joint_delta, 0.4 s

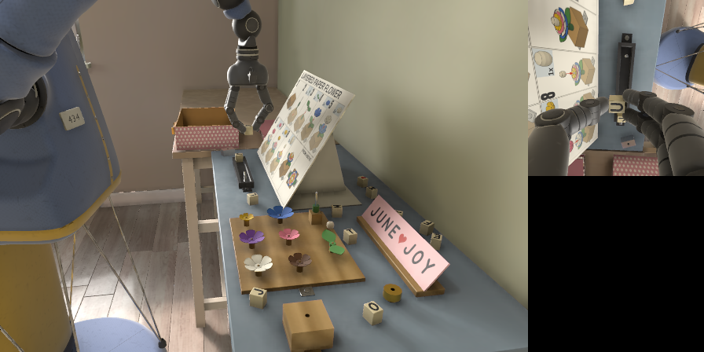R joints 134 3 -110 115 -55 32 15, 540 173 954, 0 0 -100, -99 -16 0, 18, tips 0 -21 176, 15 19 178, -15 21 178. Torso joints 500. Camera 590 -907 1235, -1 93 -38, 100 1 0

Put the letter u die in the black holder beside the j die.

R452427508484517446558485t500504499i500497499m500496499
